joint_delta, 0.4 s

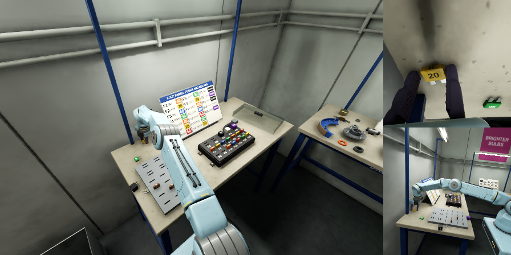R joints 15 77 19 34 -39 85 -132, 765 -113 12, -2 8 -100, -98 -20 0, 38. Torso joints 575. Base. Head -38 38. Camera 7 131 712, 61 -49 -62, -62 -78 0

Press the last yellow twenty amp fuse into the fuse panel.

R500500500500500500500462 B500500500
